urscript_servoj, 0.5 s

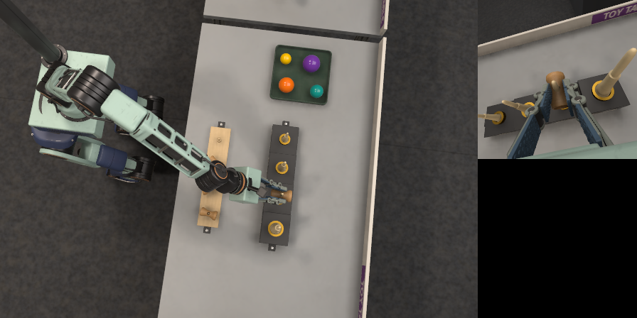R joints 23 33 -3 90 -130 -24 -66, 708 -229 160, 68 -1 -73, 1 -100 2, 23. Torso joints 291. Base. Camera 609 -371 1499, -3 17 -98, 99 13 0
servoj([0.3990, 0.5788, -0.0528, 1.5727, -2.2767, -0.4166, -1.1496])
rq_move(212)
set_torso([0.291])
set_base([0.000, 0.000, 0.0000])

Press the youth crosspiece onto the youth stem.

servoj([0.4156, 0.5986, -0.0284, 1.5855, -2.2504, -0.3893, -1.1885])
rq_move(255)
set_base([0.000, 0.000, 0.0004])
